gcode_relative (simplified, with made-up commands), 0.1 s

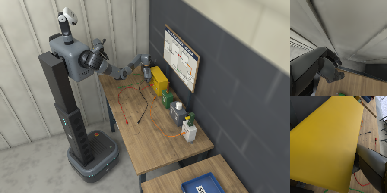R 612 -219 928, 17 30 -94, -56 -76 -34, 5, tips 15 37 122, 25 59 125, 6 58 125, -14 43 56. L 495 228 1013, 41 -44 -80, 18 -82 54, 23, tips 17 -27 124, 25 -67 125, 6 -67 125, -13 -40 67. Base. Camera -619 -1348 2246, 53 51 -68, 68 -73 -1

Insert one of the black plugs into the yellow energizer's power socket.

T1 G91 G1 X-0.7 Y0.0 Z-0.1 A0.0 B0.0 C0.0 S0.0
T2 G91 G1 X0.0 Y0.0 Z0.0 A0.0 B0.0 C0.0 S23.3
